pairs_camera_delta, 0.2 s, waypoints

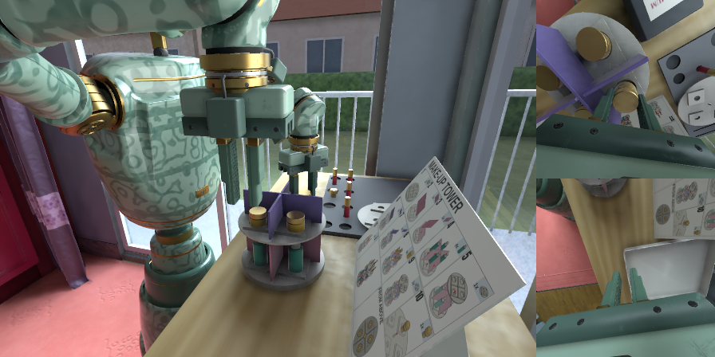R -28 18 336, 3 93 37, 97 7 -24, 17. L 86 43 695, 4 93 37, 87 -21 44, 39. Base. Camera 469, -4 -93 -37

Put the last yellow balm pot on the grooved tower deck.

L: position x=+0 y=+2 z=+1 rotation rx=+0.0 ry=+0.0 rz=+0.0 grip=-3 | base forward=+0 left=+0 turn_left=+0.0
